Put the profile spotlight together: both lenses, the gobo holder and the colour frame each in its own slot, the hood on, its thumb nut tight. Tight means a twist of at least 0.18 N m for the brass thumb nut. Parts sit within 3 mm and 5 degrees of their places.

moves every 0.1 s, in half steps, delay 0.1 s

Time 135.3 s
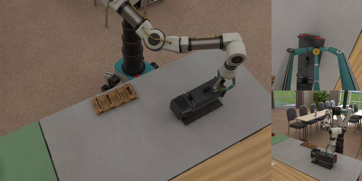C558 R605785429500600500494500400020t500482699i512509699m486507699e520725464

R498498507500640500500
R500498506500640500500
R501498507498638501500e516510521
R501498507500638500500
R501498507500632500500t500514495i487490494m514486493
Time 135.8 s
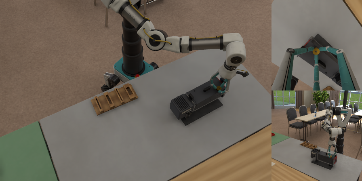C558 R604785429500600501412500452020t500482699i512508699m485507699e522728468

R502498506500596500500t500504499i496496498m505495498
R502498506500554500500t500499500i501500500m499500500
R502498506498522501500t500498500m499500500
Rt500498500i501500500m498500500
Rt500497500i501501500m498500500
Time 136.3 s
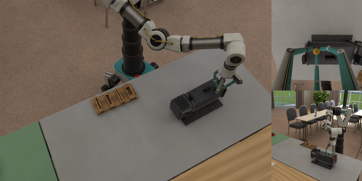C558 R604786430500600501400500503024t500481699i514510699m484509700e524729470

Rt500497500i503501500m497501500
Rt500499500i502501500
hold
R498496504500476500500t500500501i502501500m498501500
R498496504500434500500t500499500i503501500m499501500
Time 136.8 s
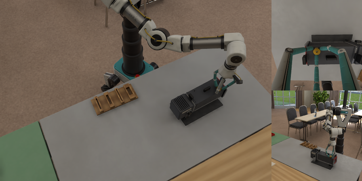C558 R605786430500600500400500503030t500478699i517511699m481510700e524729470

R500496503502394499500t500499500
R498496501502372499500t500499500e487480476
R500498503502366499500
R498496501499364498500
R498496504500364497500
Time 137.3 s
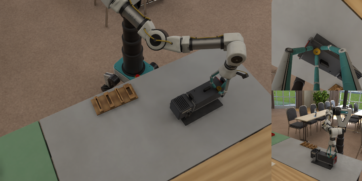C558 R605785430500600501427500432033t500477699i520512699m480511700e521726466

R498496504502362499500
R498498504500364500500e491476481
R500498503500362500500
R500496503500364500500
R497498503502364499500
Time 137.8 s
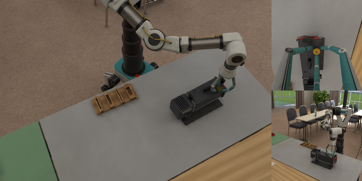C558 R605785430500600500517500401033t500477700i520512699m480511700e519723462

R498496504502364499500
R498496504502362499500
R500496503500362500500
R500498503500362500500e496474490
R500498503500362500500
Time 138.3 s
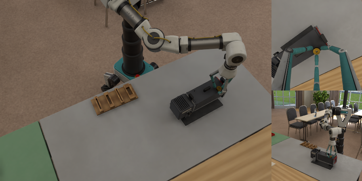C558 R605785430500600501592500461033t500477700i520512699m480511700e518720459

R498496504500362500500
R495500507500362500500i504496501
R494502511500362500500i510494502
R495500507499362498500i507497501
R500496503500362500500i502498500
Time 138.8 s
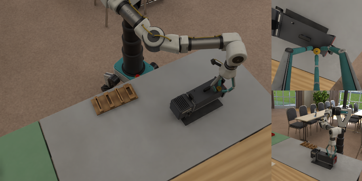C558 R605785430500600501583500555034t500477700i519513700m480511700e516716457

R500498503500362500500
R500496503500362500500i499500500e503480497
R500496503500362497500t500505500i495498500m505498500
R500496503500362497500
R498498504500388500500t500505500i495498500m505497500
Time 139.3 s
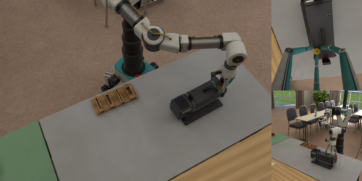C558 R605785430500600501498499600029t500479700i519510700m482510700e516713456

R498498504500430500500t500505500i495497500m505497500
R498498504500492500500t500505500i495497500m502501500
R497498505500554500500t500501499i497498499m505504499
R497500505498600501500t500507497i489493495m513500496e504506505
R498500504498624501500t500514494i481490492m520490492
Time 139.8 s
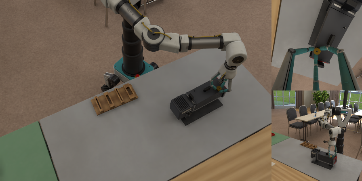C558 R605785430500600501478499598023t500482700i516508700m484508700e516713456

R498498504498632501500t500515495i479492492m520486492
R498498504500634500500t500511496i482496494m515486493
R501496504500634500500t500511497
R501498504500634500500i482496494m515486493
R501496504500634500500m516487493
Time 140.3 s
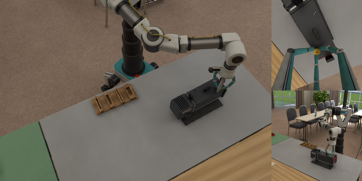C558 R604786430500600501566499575020t500484699i515507699m484507699e516716457

R500498503498636501500t500514496i480495493m518486492e509508511
R501498502498636501500t500516495i478494492m520485491
R501498502500636500500t500517494i477492491m523484490
R501498502500634500500
R500498500500634500500i477495491m522483490
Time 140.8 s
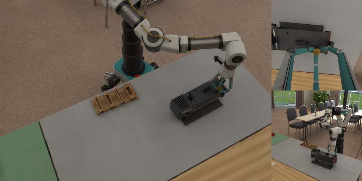C558 R605785430500600501599500487020t500484699i514506699m484506699e517719459

R501500502500636503500i475498491m522482489
R501498502498636504500i475498491m521482489e515508517
R498498501497636503500i477496492m523484490
R496498498498636501500i481494493m525487490
R494498500498636501500i483492494m526488490
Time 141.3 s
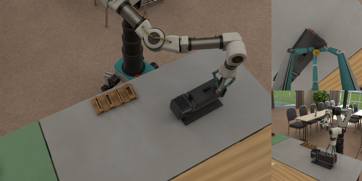C558 R605786430500600501545501411020t500485698i510510698m480502699e519723462

R494498500498636501500
R494498500500628503500e510506518
R496498501500614500500i480493493
R496498501500592500500
R496498501498570501500i478496492m523483489
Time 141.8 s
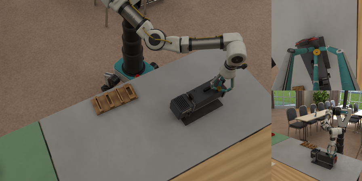C558 R605786430500600501457501410020t500485698i513507699m483506700e520726464

R497498503498548501500
R497498503498530501500i477498492m523481489
R497498503500516500500
Ri476500492m521480489
hold
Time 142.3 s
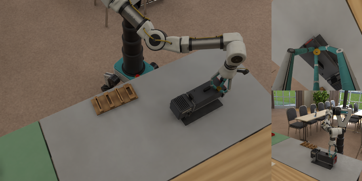C558 R605786430500600500433500425020t500485698i514506699m484507699e521727466

hold
R497498503500524500500i476501493m521479489
R497498503500544500500
R497498503500548500500
R497498503500536500500i476503493m521478489
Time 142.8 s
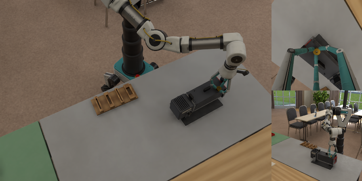C558 R605786430500600500423500436020t500485698i514506699m483507699e521727466

hold
hold
hold
hold
R498498504500512500500
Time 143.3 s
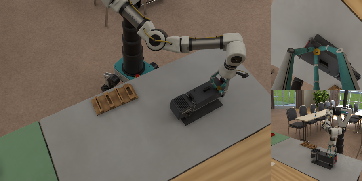C558 R605786430500600500417500445020t500485698i514506699m483507699e521728467

R498498504500522500500
R498498504501526502500
R497498503501522502500
R497498503500514500500
hold
